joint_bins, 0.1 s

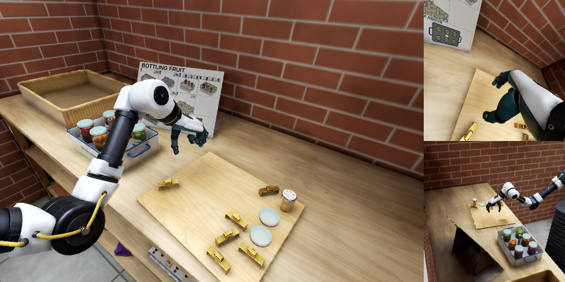R joints 45 21 89 -1 -98 29, 586 -427 138, 0 0 -100, 78 -62 0, 68, tips 15 5 124, 23 88 125, 6 88 125, -10 40 66, -22 39 59. Torso joints 278. Base. Camera 87 -627 525, 80 20 -56, 27 -96 4

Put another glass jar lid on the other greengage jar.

126 138 125 131 129 137 181 128 128 128 128 128 128 128 128 128 128 128 128 128 128 128 128 128 128 128
